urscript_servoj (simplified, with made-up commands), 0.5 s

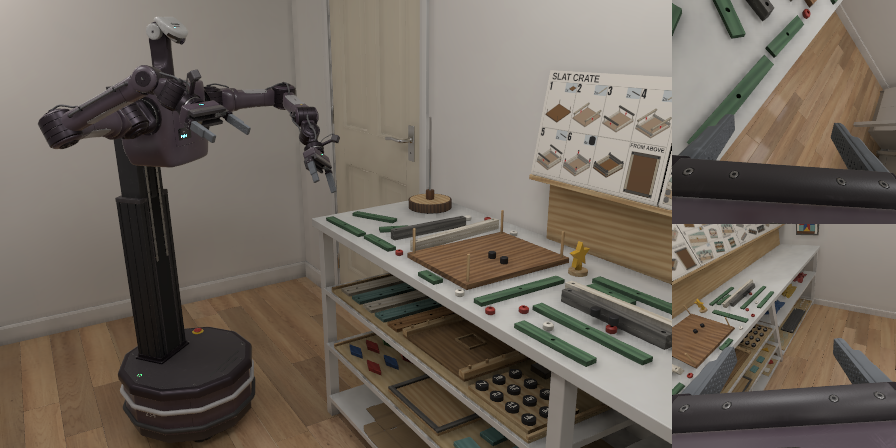R joints 128 86 -101 108 -57 -23 -66, 600 -466 424, 89 -19 -42, -21 -98 0, 110. L joints 90 54 -99 105 -37 -5 -42, 590 105 153, 47 -50 -72, -12 -85 51, 110. Torso joints 731. Base. Camera 1458 -1769 668, -39 87 -30, 92 39 -4
right: servoj([2.2298, 1.5084, -1.7674, 1.8804, -0.9912, -0.4036, -1.1584])
right: rq_move(0)
left: servoj([1.5640, 0.9467, -1.7324, 1.8265, -0.6450, -0.0799, -0.7313])
left: rq_move(0)
set_torso([0.731])
set_base([0.000, 0.000, 0.0000])

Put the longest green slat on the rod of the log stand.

right: servoj([2.2259, 1.5086, -1.7658, 1.8810, -0.9938, -0.4036, -1.1581])
left: servoj([1.7505, 0.7635, -1.9703, 1.8503, -0.5450, -0.2395, -1.0792])
set_torso([0.730])
